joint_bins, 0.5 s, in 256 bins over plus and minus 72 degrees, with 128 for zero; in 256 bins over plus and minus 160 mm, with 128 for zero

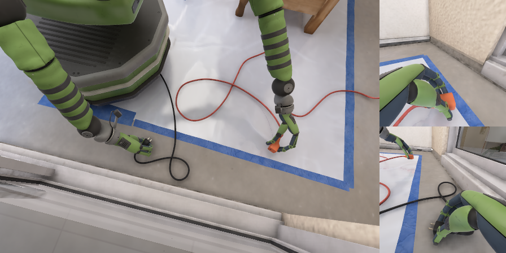R joints -47 112 -18 63 -59 -33 66, 400 320 22, -35 21 -91, 51 86 0, 27, tips 15 23 147, 23 65 144, 5 66 144. L joints 113 92 63 64 -21 6 -31, 289 859 63, 53 -18 -83, -32 -95 0, 34, tips 14 -21 148, 24 -69 144, 6 -70 145. Torso joints 12. Camera 592 535 882, -34 -4 -94, -23 97 4

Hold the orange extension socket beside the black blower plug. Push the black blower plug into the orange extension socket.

127 124 129 133 132 128 125 26 128 128 128 128 128 128 128 128 128 132 116 116 167 130 102 130 41 129 128 128 128 128 128 128 129 128 128
